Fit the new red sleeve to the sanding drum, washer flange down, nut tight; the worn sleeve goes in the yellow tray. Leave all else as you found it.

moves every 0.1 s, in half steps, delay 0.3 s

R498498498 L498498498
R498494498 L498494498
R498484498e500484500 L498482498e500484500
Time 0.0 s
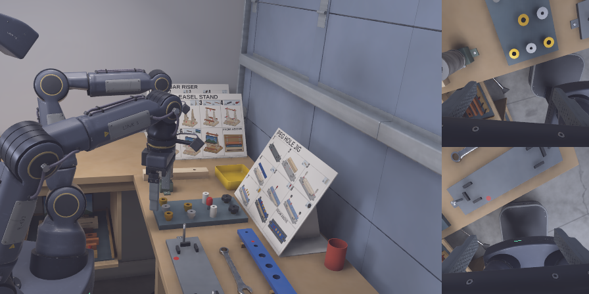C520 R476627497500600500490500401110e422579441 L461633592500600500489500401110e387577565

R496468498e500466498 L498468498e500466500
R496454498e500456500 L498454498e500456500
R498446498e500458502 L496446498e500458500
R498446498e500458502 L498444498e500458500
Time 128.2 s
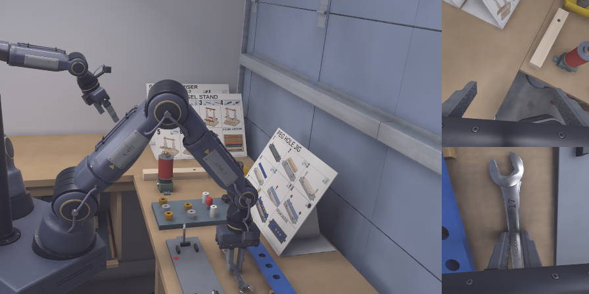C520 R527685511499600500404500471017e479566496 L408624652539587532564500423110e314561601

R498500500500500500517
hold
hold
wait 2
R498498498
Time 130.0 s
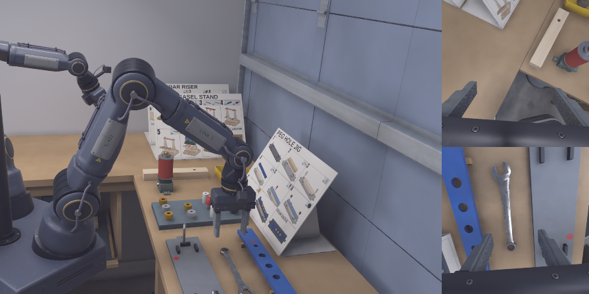C520 R520655512501600500404501471071e458553489 L408624652539587532564500423110e314561601

hold
hold
hold
hold
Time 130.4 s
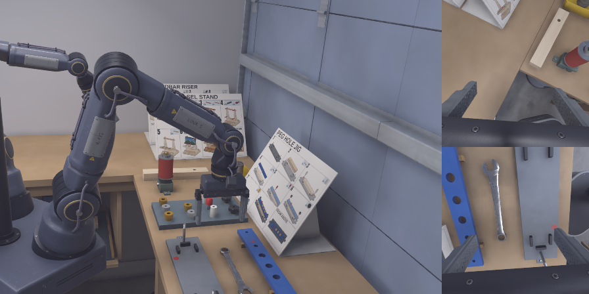C520 R514649513500600500404500471110e452551486 L408624652539587532564500423110e314562601

hold
hold
hold
hold
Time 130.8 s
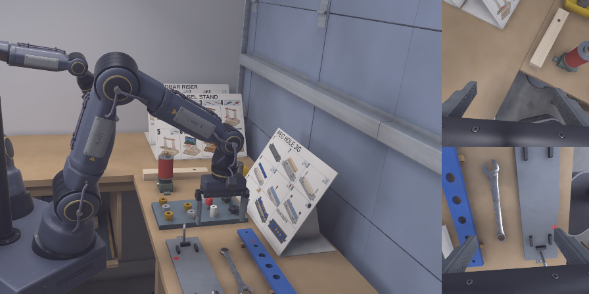C520 R514649513500600500404500471110e452551486 L408624652539587532564500423110e314561601

hold
hold
hold
hold
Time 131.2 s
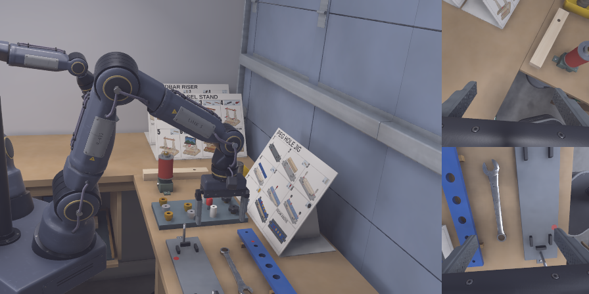C520 R515649513500600500404500471110e452551486 L408624652539587532564500423110e314561601

done
